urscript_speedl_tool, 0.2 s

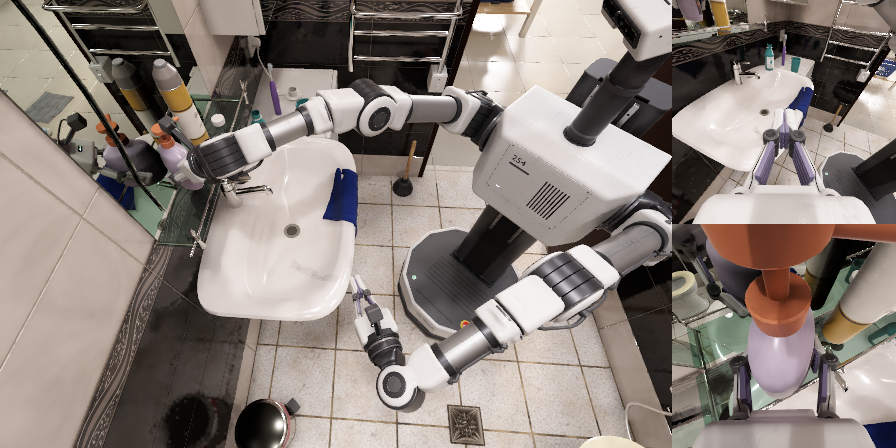R -365 580 498, -70 60 39, 48 0 87, 55. L 32 664 247, -31 22 93, 94 -5 33, 0. Camera 904, -1 86 51, 100 2 0

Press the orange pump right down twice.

speedl(in_tool([-0.076, 0.000, 0.059, 0.00, 0.00, 0.00]), a=5) # right
rq_move(133) # right
speedl(in_tool([0.000, 0.000, 0.000, 0.00, 0.00, 0.00]), a=5) # left
rq_move(255) # left
